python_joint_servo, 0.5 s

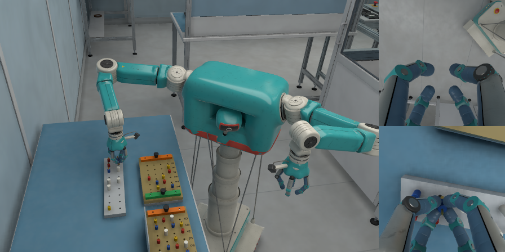R joints 68 83 -75 116 90 -75 43, 398 -368 55, 0 0 -100, 100 9 0, 8, tips 0 -10 123, 11 0 123, 0 11 123, -11 0 123. L joints 77 81 -51 108 -76 104 -42, 418 353 243, 1 0 -100, 0 -100 0, 32, tips 0 22 123, 22 0 123, 0 -23 124, -23 0 123. Torso joints 410. Base. Camera 1323 415 1045, -74 -36 -56, -46 89 4
right.servo_j([1.179, 1.455, -1.308, 2.031, 1.566, -1.302, 0.751])
right.gripper.move(0.008)
right.move_thumb(0.000, -0.010, 0.123)
right.move_index(0.011, 0.000, 0.123)
right.move_middle(0.000, 0.011, 0.123)
right.move_ring(-0.011, 0.000, 0.123)
left.servo_j([1.350, 1.409, -0.890, 1.890, -1.322, 1.814, -0.732])
left.gripper.move(0.032)
left.move_thumb(0.000, 0.022, 0.123)
left.move_index(0.022, 0.000, 0.123)
left.move_middle(0.000, -0.023, 0.124)
left.move_ring(-0.023, 0.000, 0.123)
torso.move(0.410)
base.move(0.000, 0.000, 0.000)

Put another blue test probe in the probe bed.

right.servo_j([1.296, 1.267, -1.305, 2.241, 1.537, -1.397, 1.164])
right.gripper.move(0.000)
right.move_thumb(0.000, -0.007, 0.121)
right.move_index(0.006, 0.000, 0.120)
right.move_middle(0.000, 0.005, 0.120)
right.move_ring(-0.005, 0.000, 0.120)
left.move_thumb(0.000, 0.023, 0.123)
left.move_middle(0.000, -0.023, 0.123)
